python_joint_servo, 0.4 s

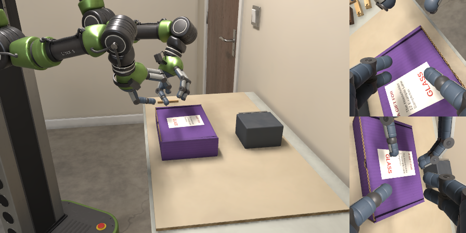R joints -9 13 91 22 -109 -29, 569 -19 1058, 35 69 -64, 67 30 68, 40, tips 0 -29 146, 12 28 147, -12 28 147. L joints -2 15 80 33 -109 -14, 583 61 1020, 37 -65 -67, -88 -1 -48, 41, tips 0 30 145, 12 -28 147, -12 -28 147. Torso joints 821. Base. Camera 962 -799 1389, -36 83 -42, 92 39 -2
right.servo_j([-0.152, 0.223, 1.588, 0.383, -1.904, -0.502])
right.gripper.move(0.040)
right.move_thumb(0.000, -0.029, 0.146)
right.move_index(0.012, 0.028, 0.147)
right.move_middle(-0.012, 0.028, 0.147)
left.servo_j([-0.032, 0.265, 1.394, 0.572, -1.907, -0.244])
left.gripper.move(0.041)
left.move_thumb(0.000, 0.030, 0.145)
left.move_index(0.012, -0.028, 0.147)
left.move_middle(-0.012, -0.028, 0.147)
torso.move(0.821)
base.move(0.000, 0.000, 0.000)

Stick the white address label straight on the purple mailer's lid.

finish()
